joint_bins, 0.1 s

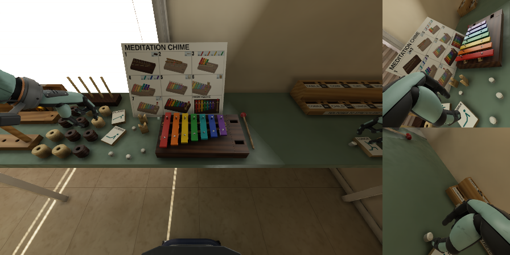R joints 42 100 -46 61 156 -60 -38, 511 -635 842, 0 1 -100, 96 26 0, 17, tips 13 19 105, 13 60 106, 5 36 62. L joints 67 105 -41 120 122 -61 20, 492 300 950, 0 0 -100, -82 58 0, 17, tips 12 -19 105, 12 -60 106, 5 -37 62. Torso joints 133. Base. Head 0 34. Camera 226 -1 1233, 64 0 -77, 0 -100 0

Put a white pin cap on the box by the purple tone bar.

126 126 128 127 128 130 125 53 128 128 128 128 128 128 128 128 128 128 128 128 128 128 128 128 53 128 128 128 128 128 128 128 128 128 128 128 128 128 128 128
